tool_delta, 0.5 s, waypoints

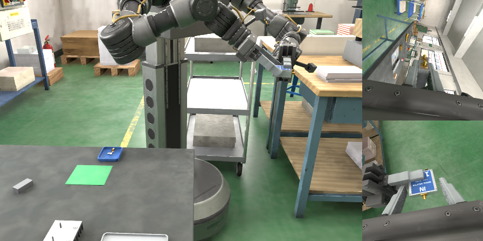R 269 223 864, 77 60 -21, -26 0 -97, 70. L 299 232 860, -26 0 -97, 0 -100 0, 19. Camera 468, 0 41 91, 100 0 0

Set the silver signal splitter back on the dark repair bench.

R500500499500500500473 L500501500500500500481
